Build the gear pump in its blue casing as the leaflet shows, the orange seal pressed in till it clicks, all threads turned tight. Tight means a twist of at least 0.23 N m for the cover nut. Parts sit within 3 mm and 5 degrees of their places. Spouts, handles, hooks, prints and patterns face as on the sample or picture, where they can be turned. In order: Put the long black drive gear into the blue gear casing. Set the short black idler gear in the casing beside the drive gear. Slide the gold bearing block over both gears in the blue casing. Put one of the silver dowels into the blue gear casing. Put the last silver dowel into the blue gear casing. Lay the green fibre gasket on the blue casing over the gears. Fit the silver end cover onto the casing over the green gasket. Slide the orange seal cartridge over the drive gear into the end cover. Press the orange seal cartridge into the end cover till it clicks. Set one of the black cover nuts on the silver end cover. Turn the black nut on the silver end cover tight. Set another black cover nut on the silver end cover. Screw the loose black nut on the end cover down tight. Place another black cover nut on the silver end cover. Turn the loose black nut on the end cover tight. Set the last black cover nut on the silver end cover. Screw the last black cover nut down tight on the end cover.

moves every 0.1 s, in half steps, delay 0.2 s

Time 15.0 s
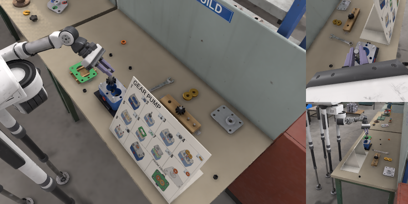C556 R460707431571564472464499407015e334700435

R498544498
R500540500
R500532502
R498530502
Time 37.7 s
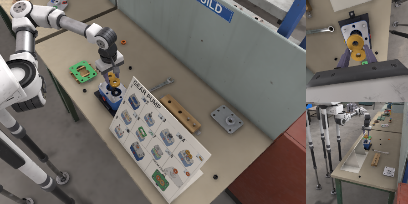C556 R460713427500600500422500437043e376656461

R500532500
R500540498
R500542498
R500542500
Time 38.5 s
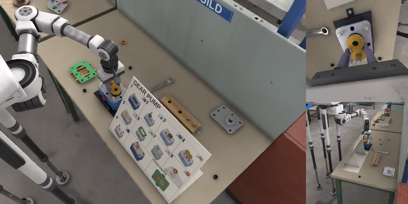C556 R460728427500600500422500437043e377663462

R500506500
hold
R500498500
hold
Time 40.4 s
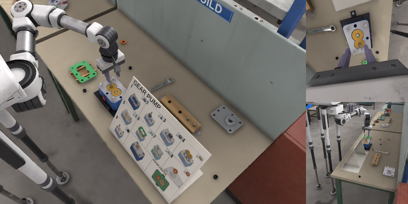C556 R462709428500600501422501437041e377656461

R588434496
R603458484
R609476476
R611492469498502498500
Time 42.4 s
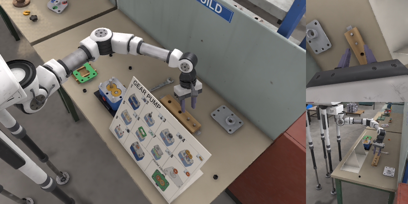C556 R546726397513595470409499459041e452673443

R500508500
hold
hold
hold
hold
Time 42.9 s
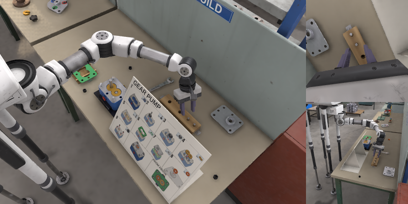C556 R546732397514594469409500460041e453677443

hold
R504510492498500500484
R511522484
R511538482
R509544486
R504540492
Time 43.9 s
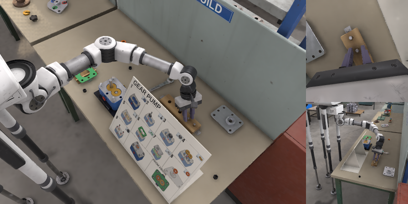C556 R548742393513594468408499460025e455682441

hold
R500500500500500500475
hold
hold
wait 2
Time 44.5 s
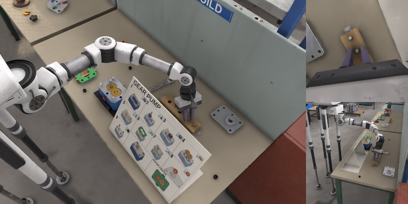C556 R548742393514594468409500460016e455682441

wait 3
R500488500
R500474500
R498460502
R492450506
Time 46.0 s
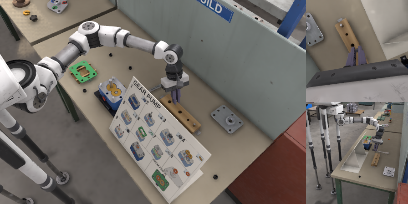C556 R530722406514594468409500459008e437672454

R404480552500488502500
R404482552500478502500
R402486548500470502500
R400488542500468500500e378498509
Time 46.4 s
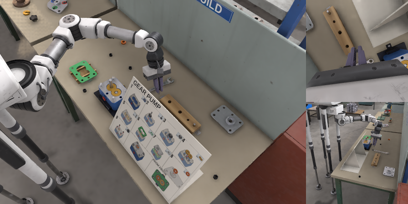C556 R511718417515594469410500456008e416670462

R397490532500466500500e374502501
R395494522498466502500
R396500504498466502500
R401512484500468502500
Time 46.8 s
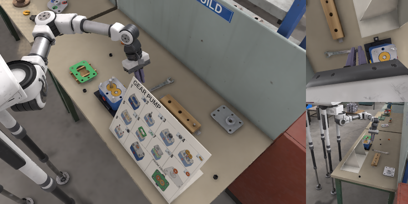C556 R493715425521594473420500440008e391670464

R421522465500474500500
R444530454500482500500
R470534463
R487530479498498502500
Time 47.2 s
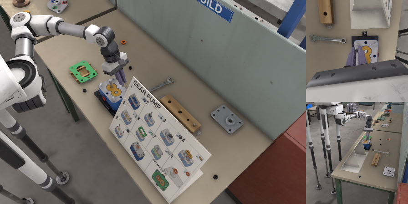C556 R471717423527594478438500422008e368670460

R496518492
hold
hold
hold
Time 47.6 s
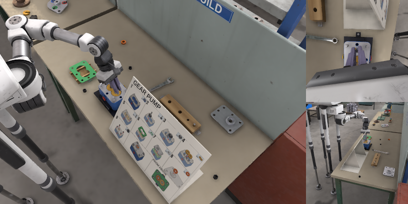C556 R466722418527594479441499420008e365672459

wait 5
R506504496502500500500
R512510491
R514514489
R512514491
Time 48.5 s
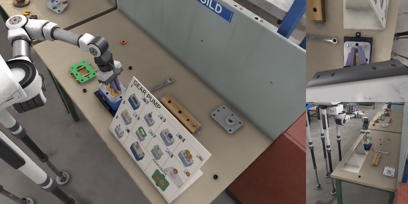C556 R467723418527594479441499420008e365672459

R508512494
R504512498
R500514500
R500516500
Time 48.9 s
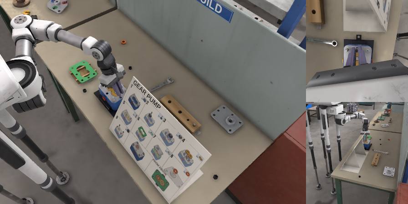C556 R469725416527594479441500420008e369672460

R500520498502500500500
R502522498
R502526498
R502530498
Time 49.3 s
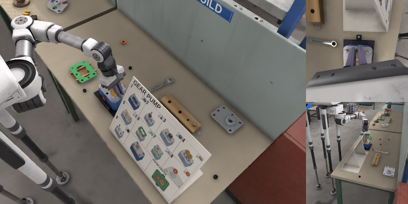C556 R469728416528594480441500420008e369673460

R502530498
R502528498500500504500
R504530498
R504532498
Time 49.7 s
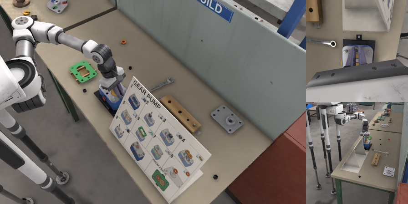C556 R469729416528594481441501420008e369674460

hold
R502528498
R502520498500500502500
R500512500
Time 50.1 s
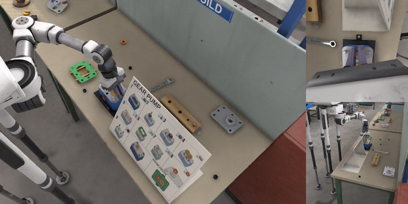C556 R469730416528594480441501420008e370674460

R500504500
R500500500
R500498500500500500500
hold
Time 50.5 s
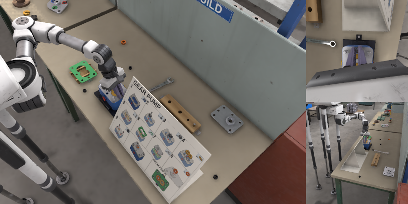C556 R470730416527594480441501420008e369674460

hold
R500498500500500500516
hold
hold
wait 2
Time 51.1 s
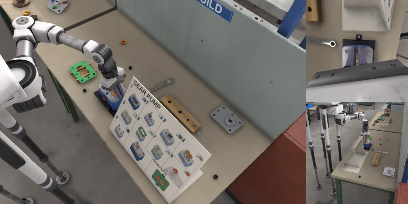C556 R470730416527594480441500420010e370674460

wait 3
R500492500
R500484500
R498470500
R500464500
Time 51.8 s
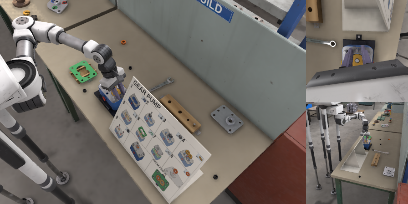C556 R470729416527594480441501420024e369674460

R500466500
R500476500
R500488500
hold
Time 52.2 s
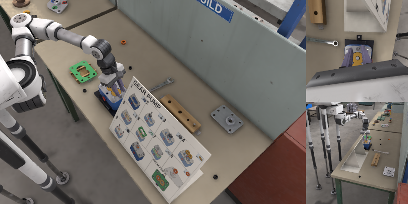C556 R469723416528594480441501420024e369670460

R500500500
hold
R500498500500500500516
R500488500
R500472500
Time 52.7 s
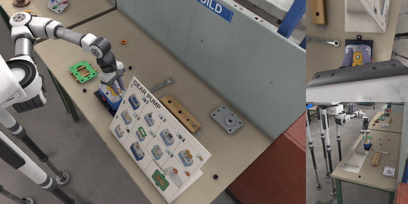C556 R469721416527594480441501420024e369669460

R502448502
R504426504
R510406506
R516396507
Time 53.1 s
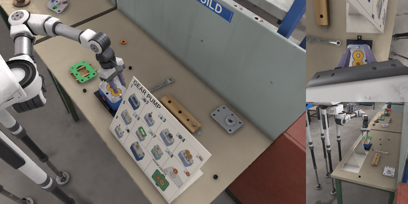C556 R470713416528594480441501419040e369667460

R526392509
R536396511
R552404508
R568416505
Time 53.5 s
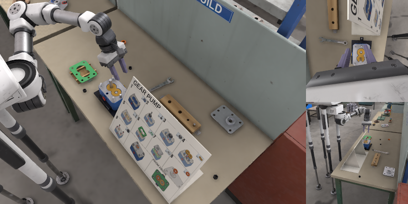C556 R473692418528594480441501419040e373657460

R588438496
R601462486
R607486474
R607504466
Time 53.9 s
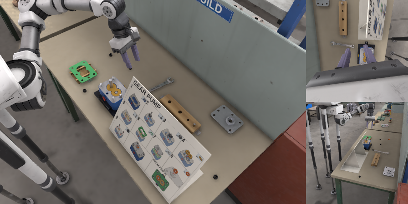C556 R488676418527594480441500420040e388646460

R606522460496500494500
R602534456491500488500
R598544454489498484500
R596550454487498481500
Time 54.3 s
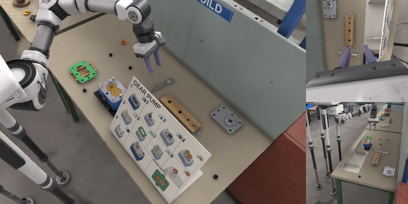C556 R510678411529593478440500420040e410642458

R592556452487500479500
R586564453485500479500
R578572455485500479500
R574580459485500479500
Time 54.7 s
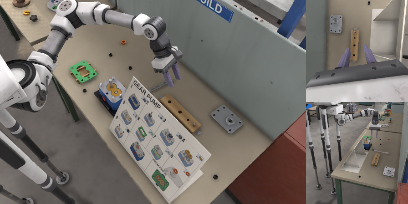C556 R529687401540587470440500420040e424650456

R566586461485500479500
R558592464485498479500
R547598470485498479500
R537602477487500481500
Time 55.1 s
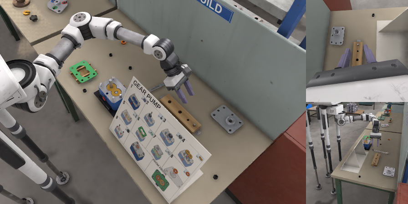C556 R544704393551577462440500420040e433664455

R525598483489500484500
R514588489491500486500
R506564494
R502542500
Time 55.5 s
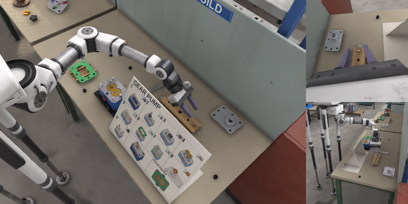C556 R551723388560567456441500420040e435681454

R500520500
R500508500498500500500
hold
hold
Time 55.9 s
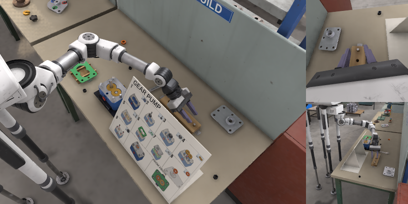C556 R551731388561565455440500420040e434688454

hold
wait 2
R510510492500500500484
R519520487
R523536483
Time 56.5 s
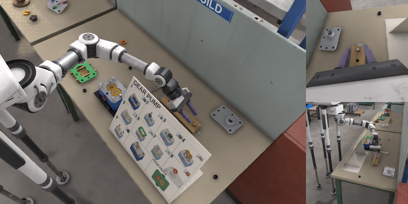C556 R552731388561564454440500420040e434688454

R519546487
R512542492
R504530498
R500516500
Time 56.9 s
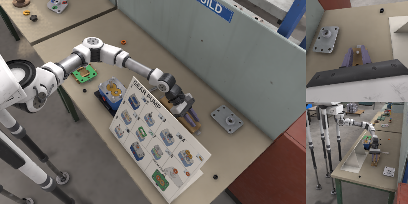C556 R556739385561564454440499420024e438692451

hold
hold
hold
R500500500500498500476
hold
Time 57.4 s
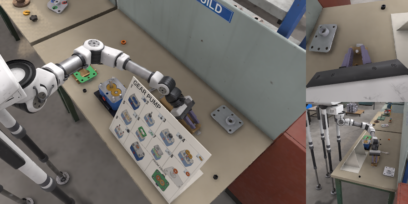C556 R556742385561564454440500420024e439694450

hold
hold
hold
hold
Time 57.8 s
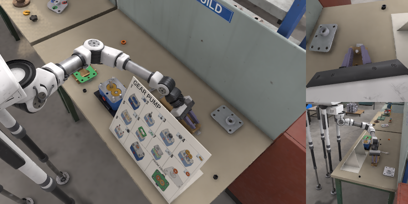C556 R556742385562564455441500419020e439694450

hold
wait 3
R500486500
R500472500
R500456502
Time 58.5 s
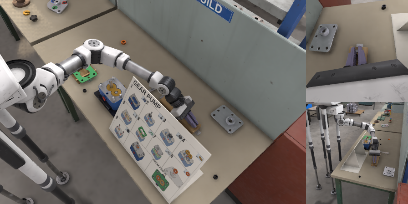C556 R556742385562564455441500419008e439694450

R498446506
R489426518
R479414531500502500500
R462414548
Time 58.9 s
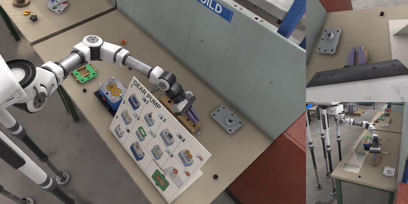C556 R556732386562564455441500419008e438690451

R445426560
R429442567
R419454567
R411466562
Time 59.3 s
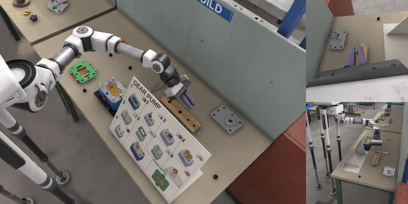C556 R547716396562564455441500419008e430682457

R405474560
R402480556
R398484552500500500500
R396490546
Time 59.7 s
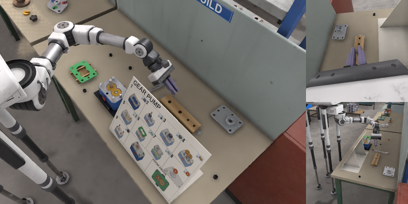C556 R528709409562564455441500419008e409681463

R394492542
R390496536
R389498531
R387502525
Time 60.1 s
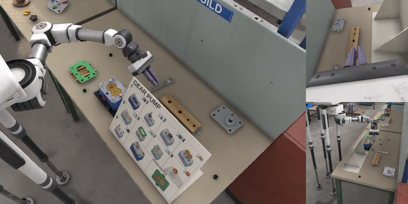C556 R507706418562564455441500419008e386683463

R387506519
R387510513
R388516507
R388524499
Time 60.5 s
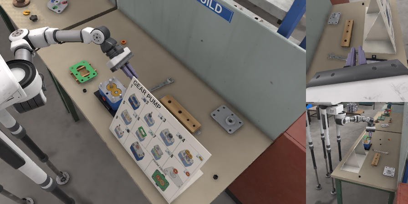C556 R484707423562564455441500419008e362687457

R392534492
R410546486
R433554483
R463552486
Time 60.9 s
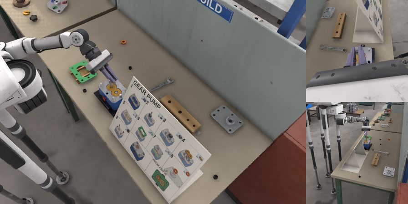C556 R461712423562564455441500419008e340694442

R484540493
R496522498
hold
hold
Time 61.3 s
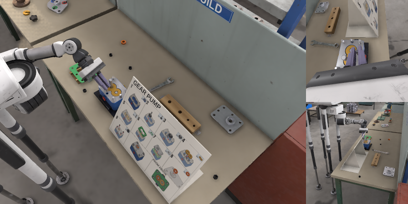C556 R454721420562564454441499419008e331700431

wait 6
R498506500
R498514498502500500500
R498518498
R498516500
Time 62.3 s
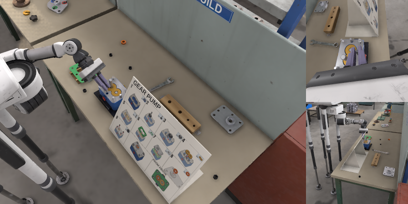C556 R454722420561564454441499419008e331701431

R498512502
R500510500
R500510500
R502514500500500502500
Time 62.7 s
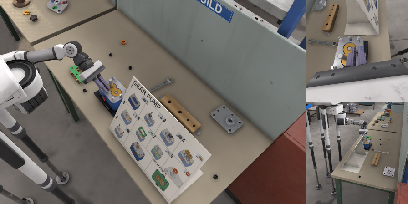C556 R454725420561565455441500419008e330702430

R502518500
R502522498502500502500
R502524498
R504526498502500504500
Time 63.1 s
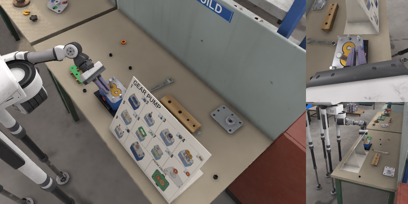C556 R454727420561565455441500420008e330702429

R504526498e508508504
R506524498502500504500e508508504
R506524496
R506526496502500506500
